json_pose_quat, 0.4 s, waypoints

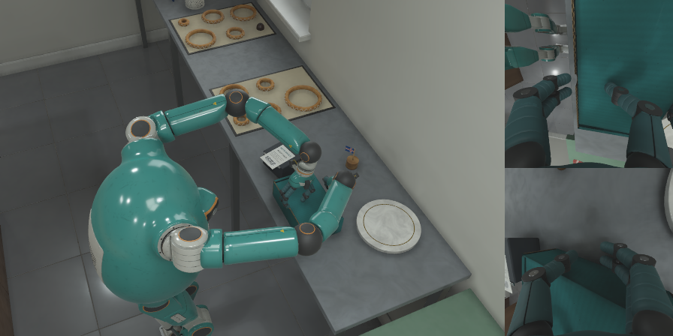R 631 -41 64, 20 46 -87, 26 -88 -40, 32, tips 0 -25 145, 12 24 147, -12 24 147. L 471 -48 104, -16 -1 -99, 99 -2 -16, 49, tips 0 32 145, 12 -34 146, -12 -34 147. Base. Camera -129 -1010 1548, 27 60 -75, 92 -40 1
{"right": {"position": [0.631, -0.041, 0.064], "rotation": [0.224, -0.960, -0.107, -0.128], "gripper": 0.032, "thumb": [0.000, -0.025, 0.145], "index": [0.012, 0.024, 0.147], "middle": [-0.012, 0.024, 0.147]}, "left": {"position": [0.471, -0.048, 0.104], "rotation": [0.051, -0.712, -0.698, 0.059], "gripper": 0.049, "thumb": [0.000, 0.032, 0.145], "index": [0.012, -0.034, 0.146], "middle": [-0.012, -0.034, 0.147]}, "base": [0.000, 0.000, 0.000]}

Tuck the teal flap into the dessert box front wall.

{"right": {"position": [0.637, -0.044, 0.073], "rotation": [0.224, -0.960, -0.106, -0.128], "thumb": [0.000, -0.024, 0.146], "index": [0.012, 0.025, 0.147]}, "left": {"position": [0.469, -0.048, 0.111], "rotation": [0.054, -0.712, -0.697, 0.061], "gripper": 0.059, "thumb": [0.000, 0.041, 0.146], "index": [0.012, -0.035, 0.147], "middle": [-0.012, -0.035, 0.147]}}
